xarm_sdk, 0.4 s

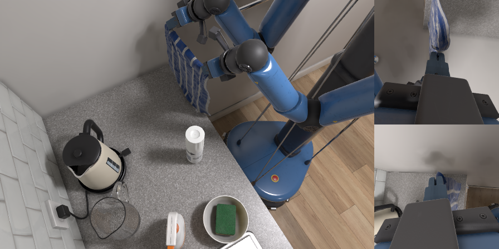R 449 -406 309, 40 -60 -70, -92 -26 -30, 2. L 439 -178 309, 16 -59 -79, 99 8 14, 2. Camera 727 248 971, -19 -39 -90, -88 48 -2
right.set_servo_cartesian([449.4, -406.0, 309.3, -156.8, -40.7, -89.7])
right.set_gripper_position(18)
left.set_servo_cartesian([439.1, -178.4, 309.3, 170.0, 36.5, 88.4])
left.set_gripper_position(21)

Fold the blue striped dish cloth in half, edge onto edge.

right.set_servo_cartesian([502.1, -404.4, 286.6, -158.1, -39.1, -89.0])
right.set_gripper_position(34)
left.set_servo_cartesian([491.5, -176.9, 286.9, 169.4, 34.9, 88.0])
left.set_gripper_position(42)
